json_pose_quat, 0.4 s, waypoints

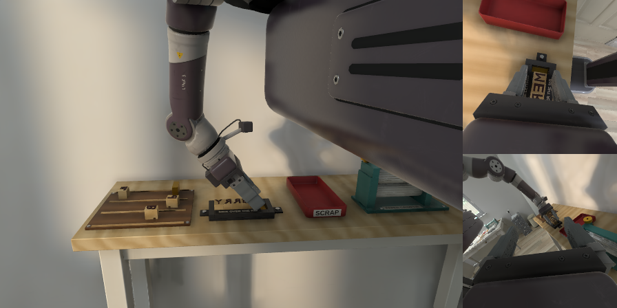R 289 -180 1045, 45 89 -7, 83 -45 -33, 94. L 460 137 836, -7 -64 -76, -100 8 2, 50. Base. Camera -119 276 1119, 95 -14 -29, -15 -99 -1
{"right": {"position": [0.289, -0.180, 1.045], "rotation": [0.450, -0.679, -0.273, -0.512], "gripper": 0.094}, "left": {"position": [0.460, 0.137, 0.836], "rotation": [0.259, 0.638, -0.689, 0.225], "gripper": 0.050}, "base": [0.000, 0.000, 0.000]}

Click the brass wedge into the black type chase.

{"right": {"rotation": [0.449, -0.679, -0.273, -0.513]}, "left": {"position": [0.460, 0.137, 0.856], "rotation": [0.252, 0.653, -0.679, 0.222]}}
